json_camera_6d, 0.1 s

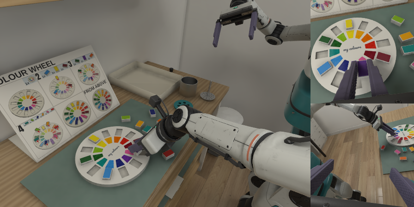R 305 -254 781, -29 89 -36, -76 2 65, 128. L -66 141 654, -56 39 73, 56 -46 68, 23. Base. Camera 576, 4 -81 -58
{"right": {"position": [0.305, -0.254, 0.781], "rotation": [-0.580, -0.462, -0.671, -0.763, 0.019, 0.646], "gripper": 0.128}, "left": {"position": [-0.066, 0.141, 0.654], "rotation": [-0.607, -0.794, -0.036, 0.564, -0.462, 0.684], "gripper": 0.023}, "base": [0.000, 0.000, 0.000]}

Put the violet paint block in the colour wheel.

{"right": {"position": [0.305, -0.254, 0.781], "rotation": [-0.580, -0.461, -0.671, -0.763, 0.018, 0.646], "gripper": 0.128}, "left": {"position": [-0.064, 0.165, 0.638], "rotation": [-0.625, -0.778, -0.059, 0.528, -0.478, 0.702], "gripper": 0.000}, "base": [0.000, 0.000, 0.000]}
